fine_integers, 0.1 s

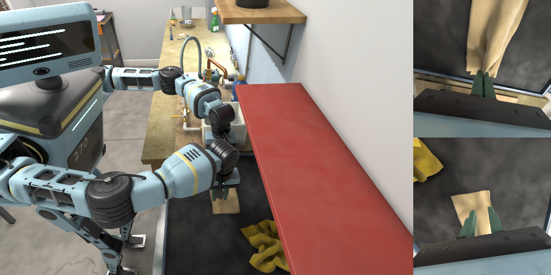R 594 -126 50, -1 0 -100, -98 -20 1, 27. L 585 62 47, 0 -1 -100, -99 -17 0, 2. Base. Camera 590 -599 746, -6 74 -67, 100 9 0
59448,-12619,4986,24247,-19874,-75,2667,58473,6231,4735,23997,-20199,54,210,0,0,0

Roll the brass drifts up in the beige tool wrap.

59410,-12644,4899,24163,-19977,-79,4626,58475,6225,4696,24007,-20211,49,0,0,1,-4
